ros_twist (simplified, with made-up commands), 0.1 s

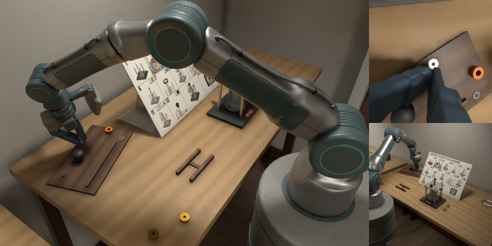R 673 266 41, 12 -26 -96, -35 -91 20, 2. Base. Camera -65 611 695, 52 -58 -62, -75 -66 0

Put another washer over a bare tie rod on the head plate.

twist: {linear: {x: 0.027, y: -0.018, z: -0.008}, angular: {x: 0.06, y: 0.00, z: 0.01}}
gripper: {position: 0.006}
cmd_vel: {linear: {x: 0.000, y: 0.000}, angular: {z: 0.00}}
